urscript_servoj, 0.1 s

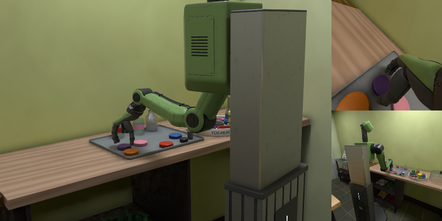R joints 23 -4 83 -70 -6, 613 -117 37, 0 0 -100, 99 11 0, 68, tips 15 6 124, 23 88 126, 6 88 125, -10 40 66. Torso joints 796. Base. Camera -599 920 496, 67 -72 -21, -74 -68 -3
servoj([0.4072, -0.0662, 1.4534, -1.2207, -0.1075])
rq_move(75)
set_thumb([0.015, 0.006, 0.124])
set_index([0.023, 0.088, 0.126])
set_middle([0.006, 0.088, 0.125])
set_ring([-0.010, 0.040, 0.066])
set_torso([0.796])
set_base([0.000, 0.000, 0.0000])

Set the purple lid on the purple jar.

servoj([0.3971, -0.0640, 1.4145, -1.1690, -0.1019])
set_thumb([0.015, 0.005, 0.124])
set_middle([0.006, 0.088, 0.126])
set_ring([-0.010, 0.040, 0.065])
set_base([0.000, 0.000, 0.0001])
